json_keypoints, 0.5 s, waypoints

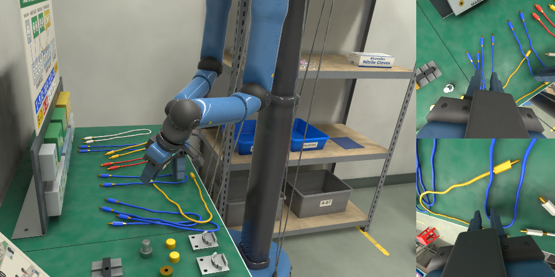R 297 145 32, 1 35 -93, 21 -91 -35, 22. L 421 334 146, 34 -30 -89, -67 -74 0, 24. Base. Camera 528 1146 613, -29 -87 -39, -96 28 7
{"right": {"points": [295.8, 102.6, 144.4, 292.0, 164.5, 39.5, 301.1, 125.8, 24.9]}, "left": {"points": [380.6, 370.8, 252.8, 406.6, 318.1, 145.9, 436.1, 350.7, 146.1]}, "base": [0.0, 0.0, 0.000]}

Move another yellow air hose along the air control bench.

{"right": {"points": [296.5, 93.6, 172.0, 292.4, 155.1, 66.8, 301.8, 114.7, 52.0]}, "left": {"points": [380.5, 370.7, 252.8, 406.6, 318.0, 145.9, 436.1, 350.7, 146.1]}, "base": [0.1, 0.0, 0.000]}
